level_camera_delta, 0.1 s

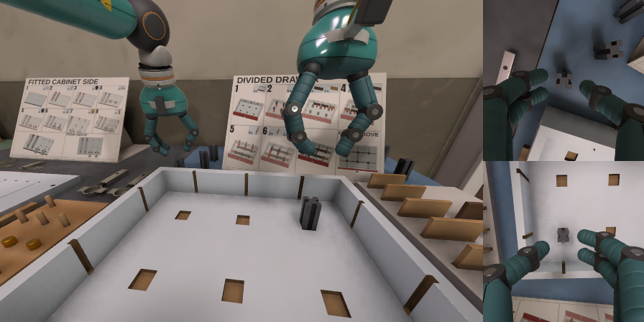R 112 65 208, -4 97 -26, -100 -2 8, 31, tips 0 -24 145, 12 23 147, -12 23 147. L -166 129 387, -4 97 26, 98 -1 20, 34, tips 0 26 145, 12 -25 147, -12 -25 147. Base. Head -15 23. Camera 200, 0 40 92, 100 0 0

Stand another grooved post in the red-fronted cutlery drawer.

R500500500500500500501t500501500i500500500m500500500 L501515500500500500501t500500500i500500500m500500500 B500500500
